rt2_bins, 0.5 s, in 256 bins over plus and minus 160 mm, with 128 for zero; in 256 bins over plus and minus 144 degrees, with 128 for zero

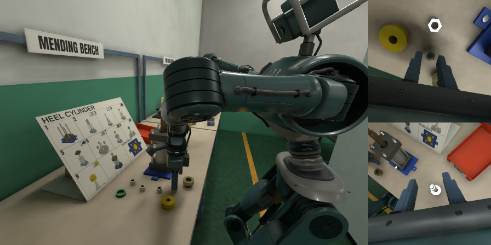R 459 -233 316, 45 45 -77, 71 -70 0, 46. L 396 161 37, 0 1 -100, 25 -97 -1, 27. Base. Camera 255 674 430, 22 -93 -30, -97 -24 5

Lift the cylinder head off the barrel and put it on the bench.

0 128 128 128 128 128 128 149 137 118 216 130 122 125 192 128 128 128
